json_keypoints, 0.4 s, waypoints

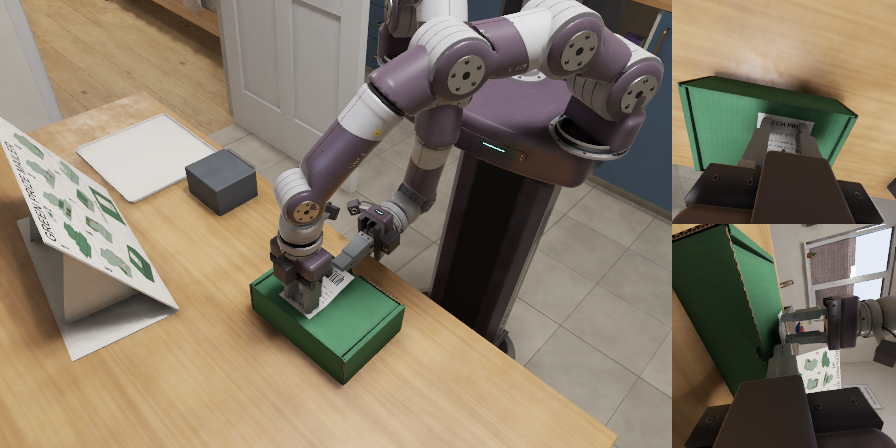R 409 -40 909, 99 1 -15, 15 0 99, 0. L 509 -40 906, 0 0 -100, 1 -100 0, 38. Base. Camera 906 386 1617, -55 -49 -68, -69 73 3
{"right": {"points": [290.0, -41.4, 926.8, 407.2, -40.2, 899.1, 410.2, -40.2, 919.2]}, "left": {"points": [509.5, -39.4, 1025.9, 509.8, -68.4, 905.9, 509.0, -10.6, 905.9]}, "base": [0.0, 0.0, 0.000]}

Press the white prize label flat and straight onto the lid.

{"right": {"points": [289.8, -40.2, 931.1, 405.8, -39.9, 895.4, 411.2, -39.9, 931.4]}, "left": {"points": [509.1, -39.7, 1019.8, 509.4, -68.1, 899.7, 508.1, -10.1, 900.0]}, "base": [0.0, -0.1, 0.000]}
